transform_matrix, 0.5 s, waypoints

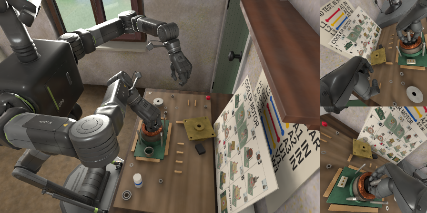R 408 4 97, -1 -1 -100, 97 -25 0, 13, tips 14 32 125, 24 59 126, 6 61 125, -10 43 56, -22 42 51. L 498 206 165, 0 0 -100, -65 76 0, 11, tips 17 -28 106, 17 -65 108, 6 -43 74, -10 -40 66, -21 -39 59. Base. Camera 546 -530 744, -13 70 -70, 99 15 -3
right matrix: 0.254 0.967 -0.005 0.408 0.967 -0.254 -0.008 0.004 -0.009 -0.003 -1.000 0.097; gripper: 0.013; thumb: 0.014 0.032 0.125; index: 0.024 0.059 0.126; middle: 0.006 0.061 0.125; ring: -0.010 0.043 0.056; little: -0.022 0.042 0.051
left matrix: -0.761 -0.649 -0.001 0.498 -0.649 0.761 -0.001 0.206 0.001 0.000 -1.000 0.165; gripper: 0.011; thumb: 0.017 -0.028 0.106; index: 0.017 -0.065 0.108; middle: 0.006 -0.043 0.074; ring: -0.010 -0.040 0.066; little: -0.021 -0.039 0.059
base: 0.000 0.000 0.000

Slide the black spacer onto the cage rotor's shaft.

right matrix: 0.253 0.967 -0.006 0.408 0.967 -0.253 -0.008 0.004 -0.009 -0.004 -1.000 0.097; gripper: 0.021; thumb: 0.014 0.027 0.125; index: 0.024 0.063 0.126; middle: 0.006 0.065 0.125; ring: -0.011 0.042 0.056
left matrix: -0.761 -0.649 -0.001 0.498 -0.649 0.761 0.000 0.206 0.001 0.001 -1.000 0.165; gripper: 0.012; index: 0.017 -0.066 0.108
